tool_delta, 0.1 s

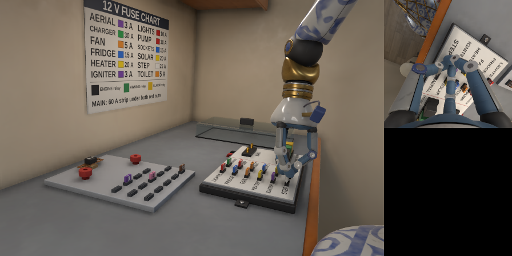R 206 200 557, -9 98 -20, -91 0 42, 4, tips 0 -7 143, 12 -9 145, 3 7 142. Base. Camera 254, 1 21 98, 100 -5 0

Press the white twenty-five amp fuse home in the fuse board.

R501502498500500500514t500490503i505512502m486506504 B500500500
